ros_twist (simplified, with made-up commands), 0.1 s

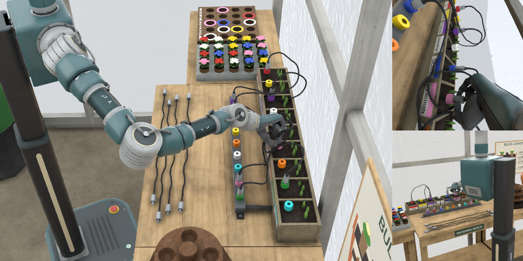R 629 -422 121, 42 -49 -76, 83 55 10, 3, tips 15 34 106, 18 59 109, 7 46 62, -10 43 55, -22 42 51. Base. Camera -40 -1353 1192, 28 69 -67, 92 -40 -3

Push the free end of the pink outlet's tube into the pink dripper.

twist: {linear: {x: 0.017, y: -0.005, z: 0.067}, angular: {x: 0.00, y: 0.00, z: 0.00}}
gripper: {position: 0.000}
thumb: {thumb_x: 0.000, thumb_y: 0.000, thumb_z: 0.000}
index: {index_x: 0.000, index_y: 0.000, index_z: 0.000}
middle: {middle_x: 0.000, middle_y: 0.000, middle_z: 0.000}
ring: {ring_x: 0.000, ring_y: 0.000, ring_z: 0.000}
little: {little_x: 0.000, little_y: 0.000, little_z: 0.000}
cmd_vel: {linear: {x: 0.000, y: 0.000}, angular: {z: 0.00}}
